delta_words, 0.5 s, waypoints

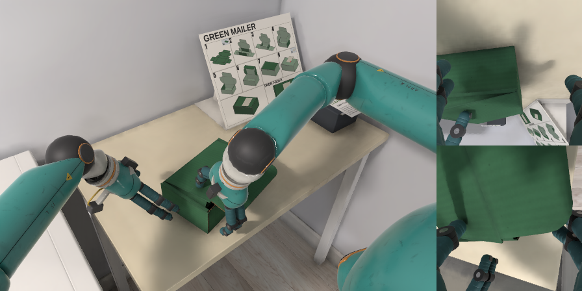R -1 533 446, -24 92 32, 55 40 -74, 96, tips 0 -57 146, 12 56 147, -12 56 147. L -140 536 485, 39 81 43, -67 -7 74, 125, tips 0 72 146, 12 -70 147, -12 -71 147. Base. Camera 617, 1 64 77, 100 -2 0

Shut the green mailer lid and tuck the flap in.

R right 0 close 1t500500500i500500500m500500500 L left 15 up 39 away 41 tipnear 7 ccw 9 tipleft 16 open 1t500501500i500499499m500500500 B500500500
